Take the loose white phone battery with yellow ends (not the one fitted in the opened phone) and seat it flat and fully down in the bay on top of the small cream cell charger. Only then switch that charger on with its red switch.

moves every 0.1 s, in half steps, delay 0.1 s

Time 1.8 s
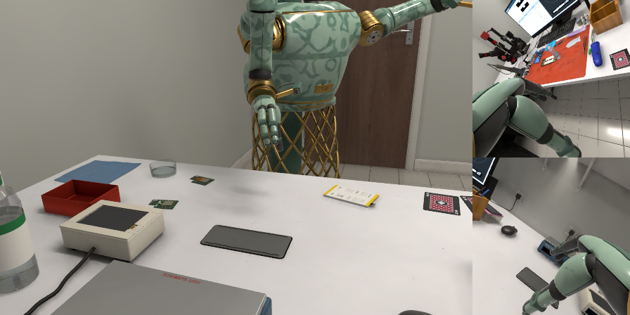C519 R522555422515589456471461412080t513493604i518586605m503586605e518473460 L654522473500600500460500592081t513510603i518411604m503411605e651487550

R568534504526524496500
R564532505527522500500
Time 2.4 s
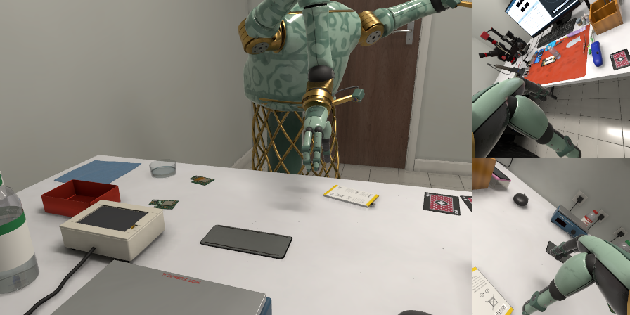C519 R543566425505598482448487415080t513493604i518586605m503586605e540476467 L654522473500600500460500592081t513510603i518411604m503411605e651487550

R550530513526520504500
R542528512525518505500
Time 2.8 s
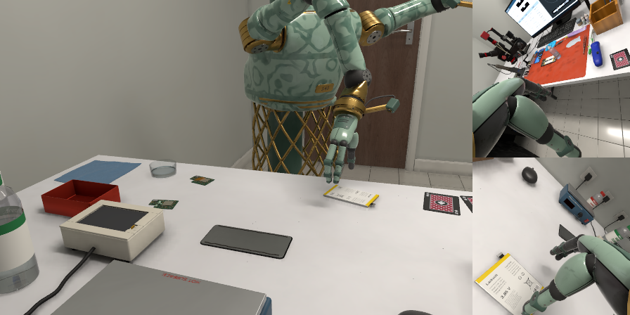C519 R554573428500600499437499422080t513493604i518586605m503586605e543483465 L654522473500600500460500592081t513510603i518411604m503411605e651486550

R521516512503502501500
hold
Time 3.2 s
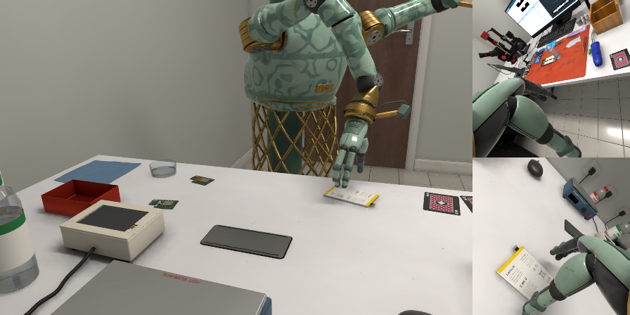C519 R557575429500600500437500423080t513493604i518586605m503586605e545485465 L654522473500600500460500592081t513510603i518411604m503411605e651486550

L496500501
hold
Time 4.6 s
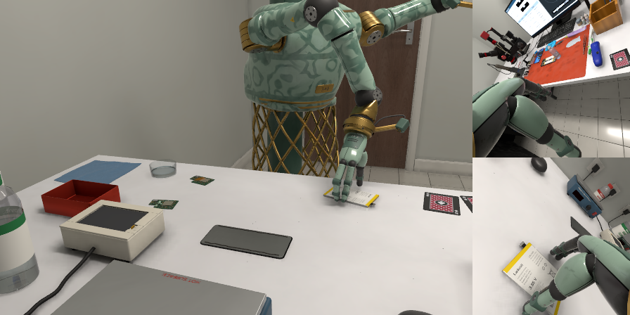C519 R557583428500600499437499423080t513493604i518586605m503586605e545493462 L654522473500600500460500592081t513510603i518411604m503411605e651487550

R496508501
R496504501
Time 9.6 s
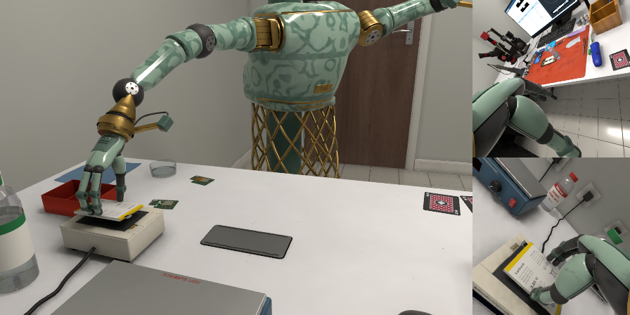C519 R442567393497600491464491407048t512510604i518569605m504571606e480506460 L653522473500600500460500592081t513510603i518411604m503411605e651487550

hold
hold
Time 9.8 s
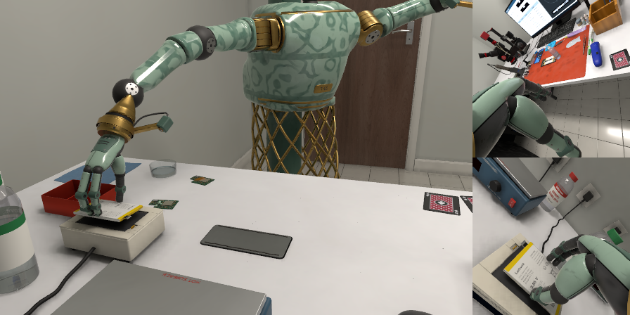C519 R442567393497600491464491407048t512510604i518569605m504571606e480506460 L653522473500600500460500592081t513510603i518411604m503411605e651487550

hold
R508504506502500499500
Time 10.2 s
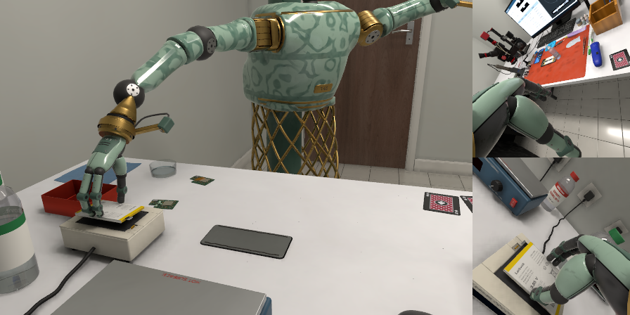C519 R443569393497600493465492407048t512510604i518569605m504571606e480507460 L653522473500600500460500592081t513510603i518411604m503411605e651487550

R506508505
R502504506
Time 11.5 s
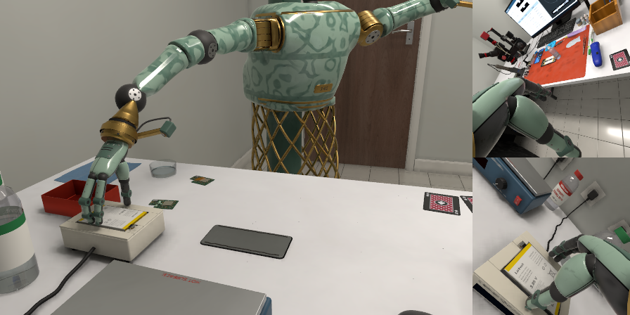C519 R444570393498600493465493407075t512495605i518583606m504583606e480508460 L653522473500600500460500592081t513510603i518411604m503411605e651487550

hold
hold
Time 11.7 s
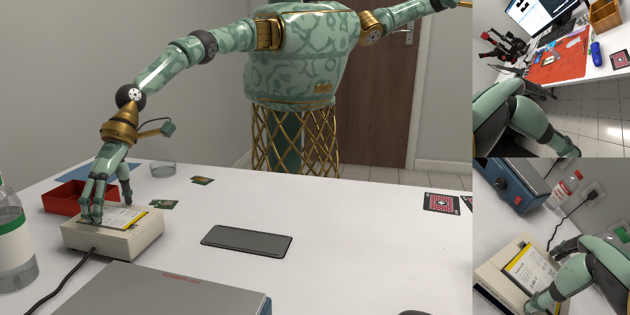C519 R444570393498600493465493407076t512495604i518583605m504583605e480508460 L653522473500600500460500592081t513510603i518411604m503411605e651487550

hold
R502494506
R501492504
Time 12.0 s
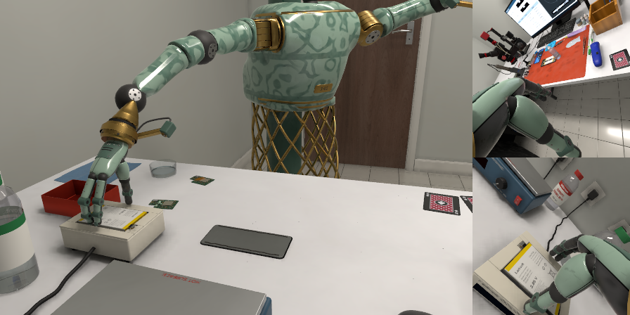C519 R444570393498600493465493407076t512495604i518583605m504583605e480508460 L653522473500600500460500592081t513510603i518411604m503411605e651487550

R502492506
R504490505
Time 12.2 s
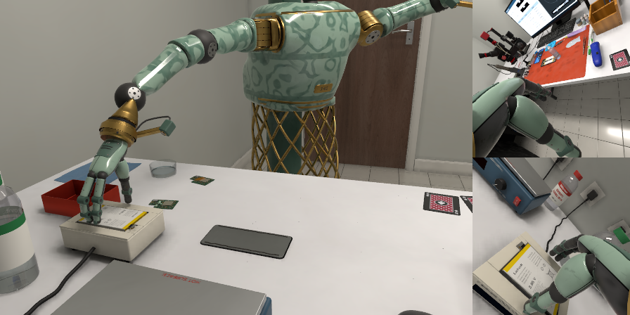C519 R444569393498600493465493407076t512495604i518583605m504583605e480507460 L653522473500600500460500592081t513510603i518411604m503411605e651487550

R504488505
hold
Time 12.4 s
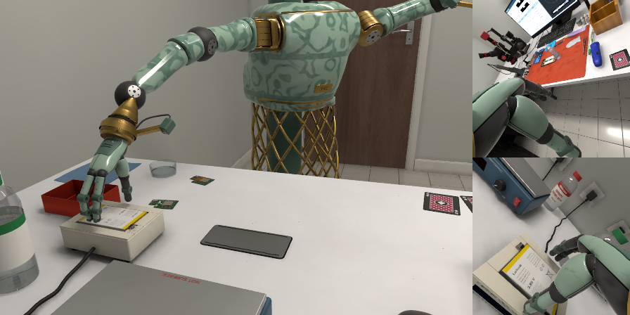C519 R444568393498600493465493407076t512495604i518583605m504583605e480506460 L653522473500600500460500592081t513510603i518411604m503411605e651487550

R502496506
hold
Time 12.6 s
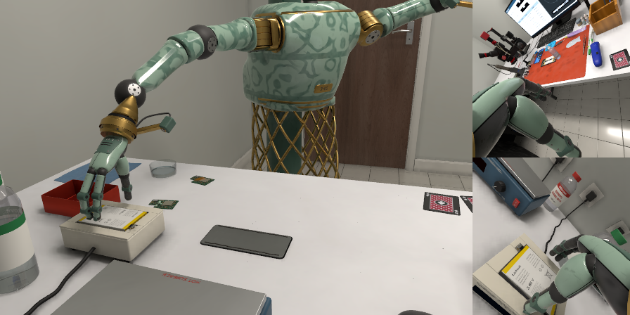C519 R444568393498600493465493407076t512495604i518583605m504583605e480506460 L653522473500600500460500592081t513510603i518411604m503411605e651487550

hold
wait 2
R494498514496496501500
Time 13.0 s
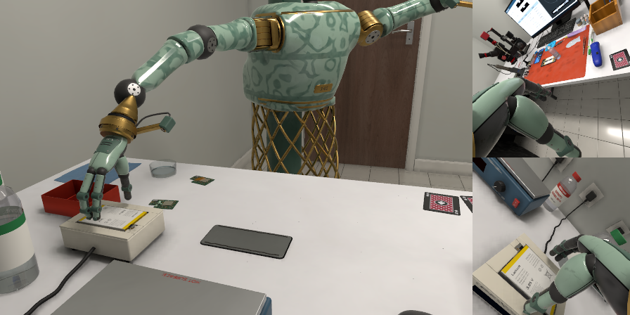C519 R444568393498600493465493407076t512495604i518583605m504583605e480506460 L653522473500600500460500592081t513510603i518411604m503411605e651487550

R484496528490492503500
R476496543487488504500
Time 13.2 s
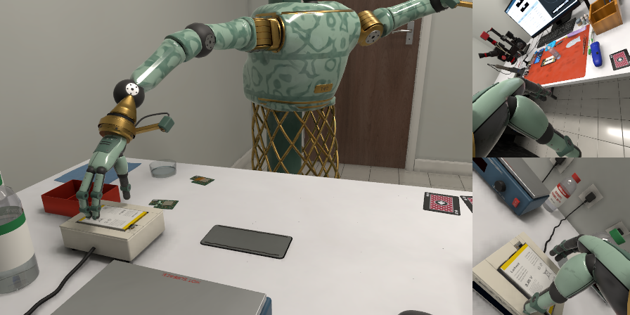C519 R442568395497599490468489406076t512495604i518583605m504583605e477503462 L653522473500600500460500592081t513510603i518411604m503411605e651487550

R474500550485484505500
R480516544483482505500
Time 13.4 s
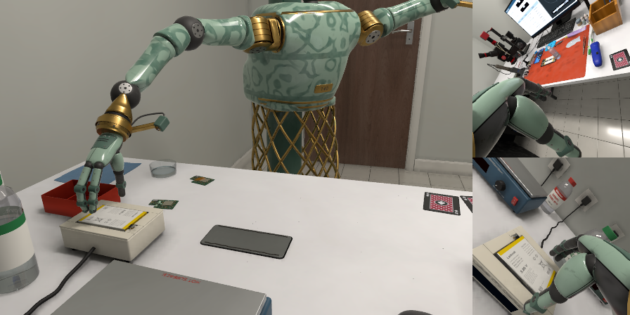C519 R438568400496599484473483405076t512495604i518583605m504583605e469501469 L653522473500600500460500592081t513510603i518411604m503411605e651487550

R487528533483482505500
R494526521487486504500
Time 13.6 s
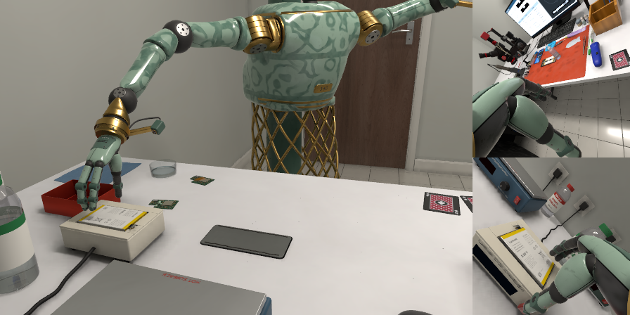C519 R437571403496597477480476405076t512495604i518583605m504583605e464505476 L653522473500600500460500592081t513510603i518411604m503411605e651487550

R497518509490492503500
R499518504
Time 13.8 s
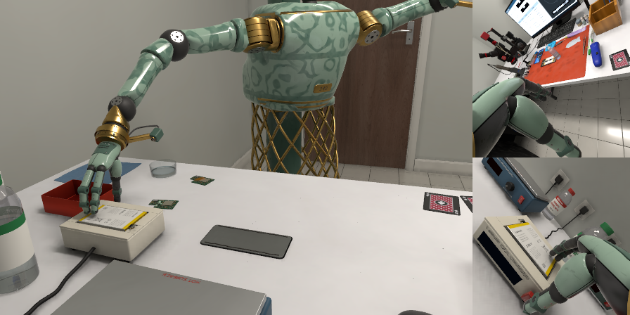C519 R436574404495596473483473405076t512495604i518583605m504583605e463508477 L653522473500600500460500592081t513510603i518411604m503411605e651487549

R503518501
R503516503m500500501
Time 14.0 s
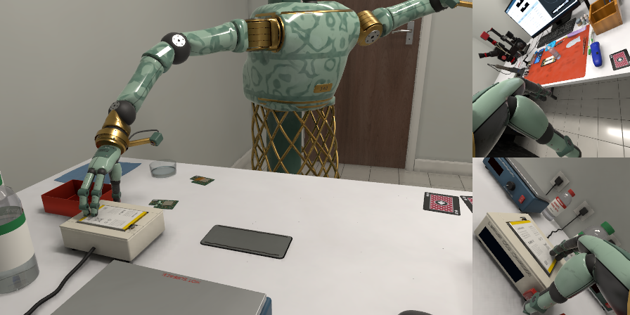C519 R436575404495596472484471406078t512495604i518584605m503585604e464510476 L654522473500600500460500592081t513510603i518411604m503411605e651486549

hold
Rm500497502
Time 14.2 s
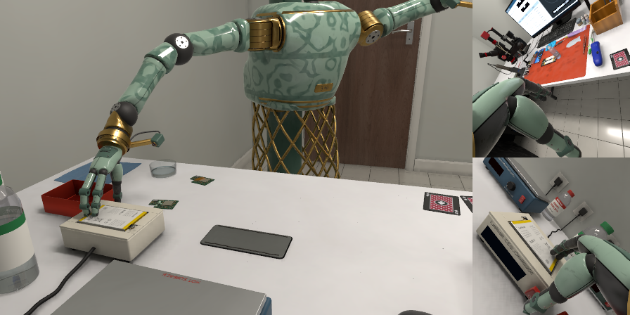C519 R436575405494596471484471406079t512495604i518585605m503586604e465510476 L654522474500600500460500592081t513510603i518411604m503411605e651486549

Rm500496502
Rt501507500
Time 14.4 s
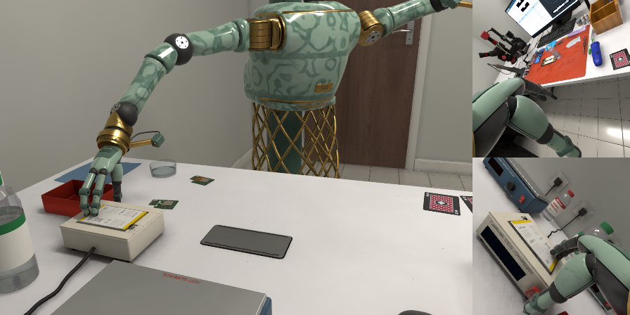C519 R436575405495595471484470406078t512495604i518585605m503586604e465510476 L654522474500600500460500592081t513510603i518411604m503411605e651486549

Rt503515501
Rt503515500
Rt502512500
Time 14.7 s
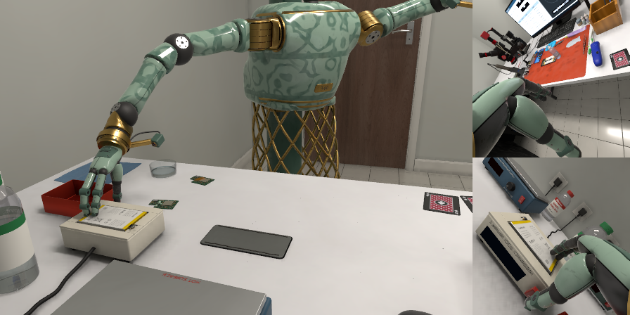C519 R436575405495595471484470406069t514504605i518584605m503586604e465510476 L654522474500600500460500592081t513510603i518411604m503411605e651486549

Rt502513499
Rt503519497
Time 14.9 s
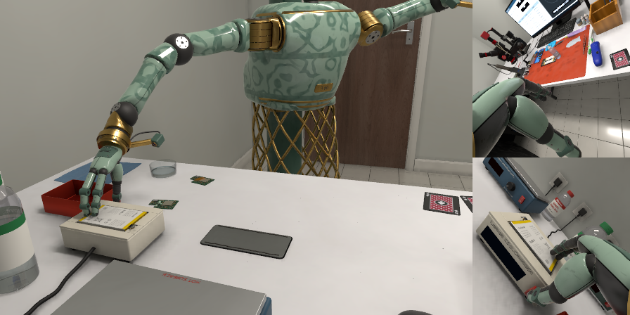C519 R436575405494595471484470406067t515506605i518584605m503586605e465510476 L654522474500600500460500592081t513510603i518411604m503411605e651486549

Rt503523496
Rt504525494
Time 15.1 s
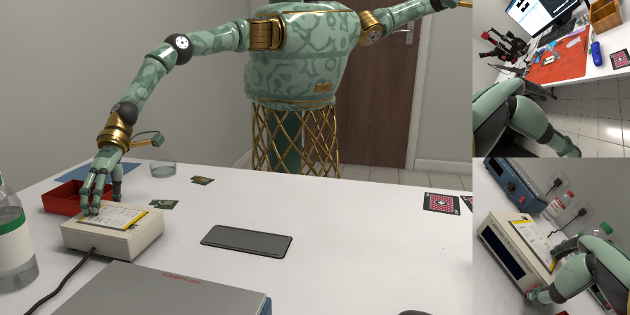C519 R436575405495595471484470406063t515511604i518585605m503587605e465510476 L654522474500600500460500592081t513510603i518411604m503411605e651486549

Rt503524494m500494502
Rt503522496m500492502
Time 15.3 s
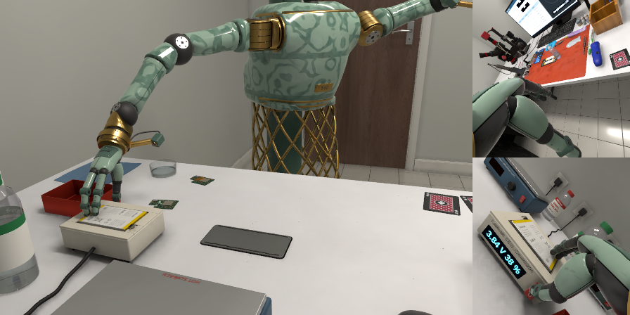C519 R436575405495596471484471406061t516514604i518585605m504589605e465510476 L654522474500600500460500592081t513510603i518411604m503411605e651486549

Rt501517498
Rt500511500m500490501
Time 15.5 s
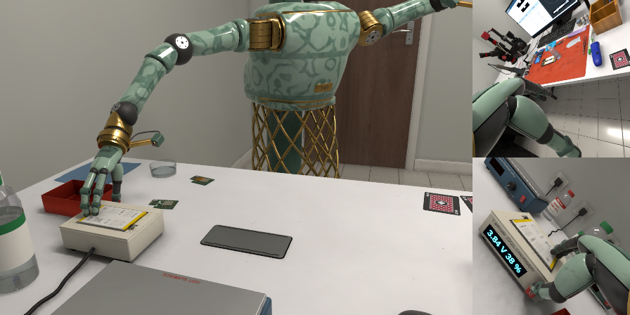C519 R436575406495596471484471406059t517516604i518586605m504590605e465510476 L654522474500600500460500592081t513510603i518411604m503411605e651486549

Rt500510500i500498501m499489501
Rt499508500
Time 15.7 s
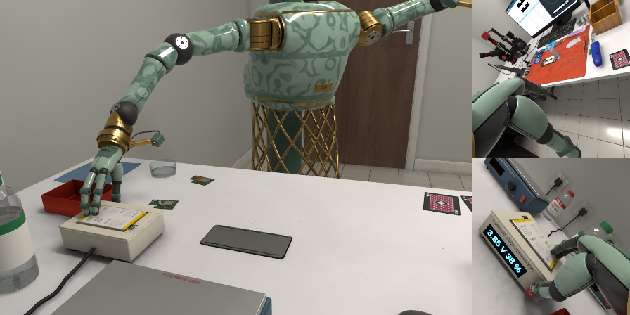C519 R436575406495596471484471406059t516515605i518585605m504588605e465510475 L654522474500600500460500592081t513510603i518411604m503411605e651486549

Rt499505500i500499500m500491501
Rt499503500m500492501e508496487
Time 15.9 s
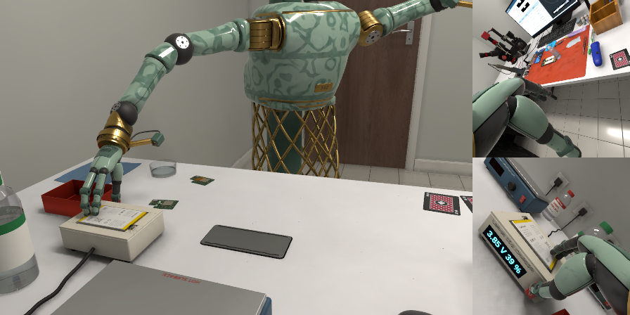C519 R436575405495596471484471406059t516514605i518585605m503587605e465510475 L654522474500600500460500592081t513510603i518411604m503411605e651486549

R502514493t499502499i500501500e512494479
Rt499502498e514494477
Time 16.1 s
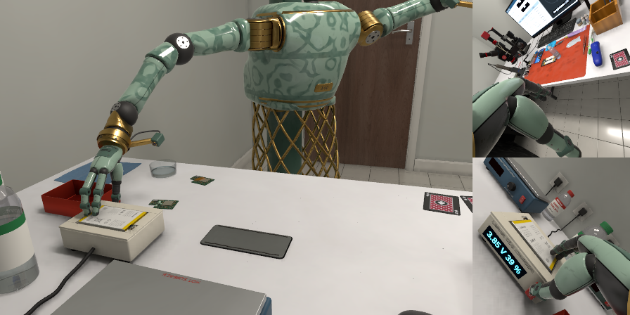C519 R436575405495596471484471406060t515513606i518585605m503586605e466510474 L654522474500600500460500592081t513510603i518411604m503411605e651486549

Rm501493502e514496477
Rt499504498i500499501m501494502e517496476
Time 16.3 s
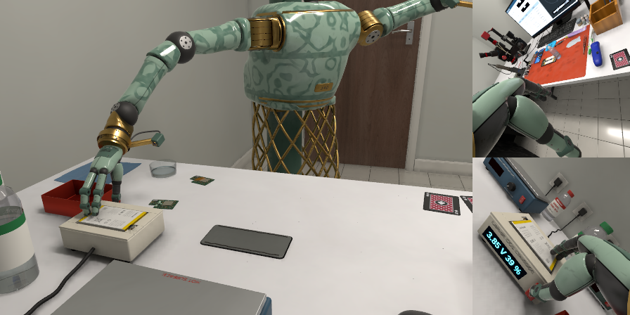C519 R436575405495595471484470406062t515512604i518586605m502586604e467509472 L654522474500600500460500592081t513510603i518411604m503411605e651486549

Ri500497500m501497501
Rt499505499e520498477
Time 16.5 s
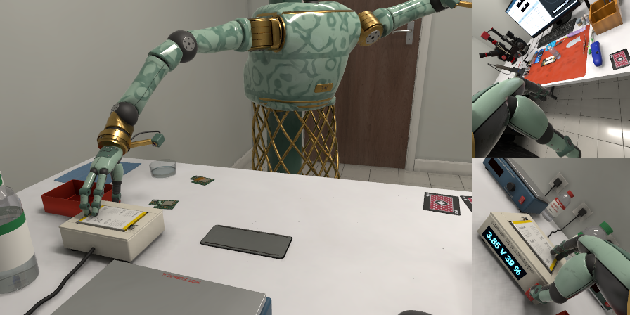C519 R436575405495595470484470406061t515512604i518586605m503586605e468509471 L654522474500600500460500592081t513510603i518411604m503411605e651486549

R501512496t500503500i500499500m500499501
R501506496t500500501i500501500m500500501e510494486
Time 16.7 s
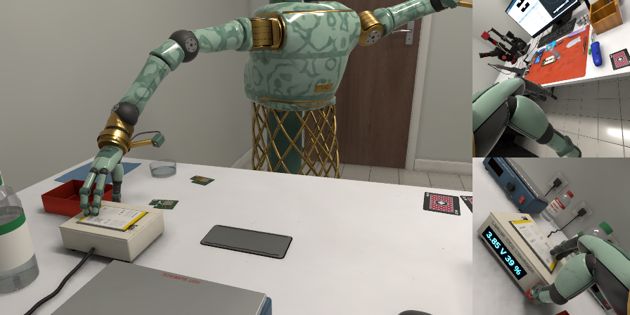C519 R436575405495595470484470406061t514512603i518585605m503586604e470508469 L654522474500600500460500592081t513510603i518411604m503411605e651486549

R501500497t500499500i500502500m500501500e506486492
R501492496t500497500i500504499m500502500e508482491
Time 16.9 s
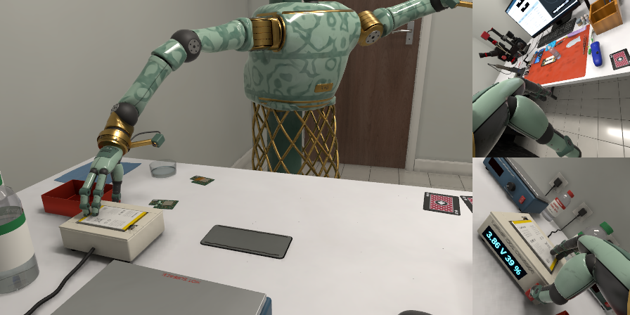C519 R436575405495596471484471406063t514511604i518586605m503587605e470507468 L654522473500600500460500592081t513510603i518411604m503411605e651486549

R501472497t500497500m500503500e510468491 Le500500500
R506440505t500492500e512440490
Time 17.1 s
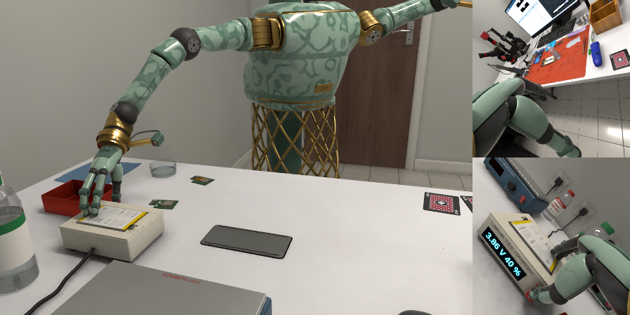C519 R436574404495596473484472405067t514508604i518588604m503588605e471504467 L653522473500600500460500592081t513510603i518411604m503411605e651486549

R510420518t499486501e515420495
R514420538t499488501i500499501m501498501e518414503
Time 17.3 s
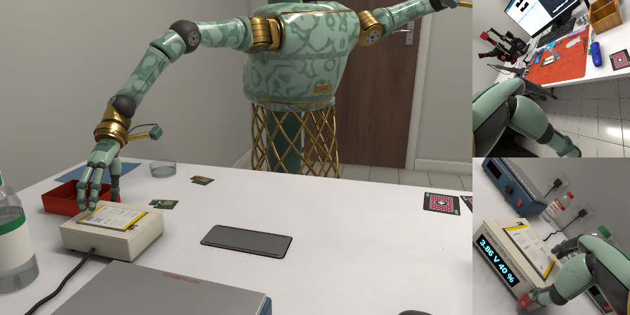C519 R437567404496596473484473405072t514505604i518589604m503590605e473495467 L653522472500600500460500591081t513510603i518411604m503411605e651487550

R514432546i500497501m501495500
R513454540i500495501m501494500
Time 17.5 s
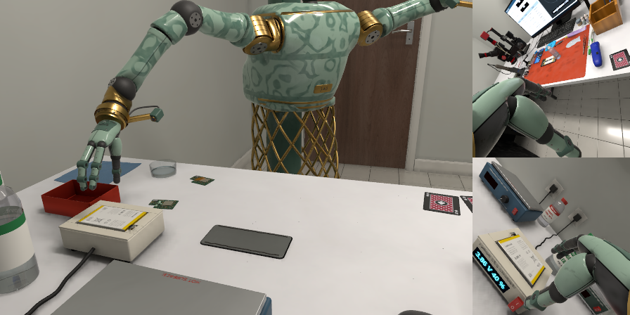C519 R438558408496596472484472405081t513495605i518589604m503589605e475486468 L653522473500600500460500591081t513510603i518411604m503411605e651487550

R508476527i500496501
R504492513
